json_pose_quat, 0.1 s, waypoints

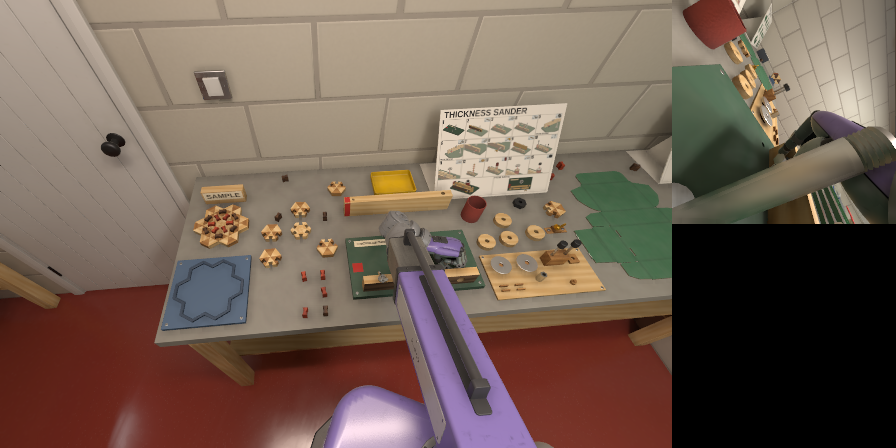R 554 17 46, -25 -54 -80, 38 -82 44, 0, tips 15 34 122, 16 63 122, 7 33 76, -8 29 70, -17 31 61. Base. Camera 26 196 829, 57 20 -80, 33 -94 0
{"arm": {"position": [0.554, 0.017, 0.046], "rotation": [0.262, 0.937, 0.152, -0.175], "gripper": 0.000, "thumb": [0.015, 0.034, 0.122], "index": [0.016, 0.063, 0.122], "middle": [0.007, 0.033, 0.076], "ring": [-0.008, 0.029, 0.070], "little": [-0.017, 0.031, 0.061]}, "base": [0.000, 0.000, 0.000]}

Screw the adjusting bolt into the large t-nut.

{"arm": {"position": [0.555, 0.015, 0.047], "rotation": [-0.029, 0.933, 0.226, -0.278], "gripper": 0.002, "thumb": [0.015, 0.032, 0.122], "index": [0.016, 0.066, 0.123], "middle": [0.007, 0.032, 0.075], "ring": [-0.008, 0.029, 0.068], "little": [-0.016, 0.031, 0.060]}}
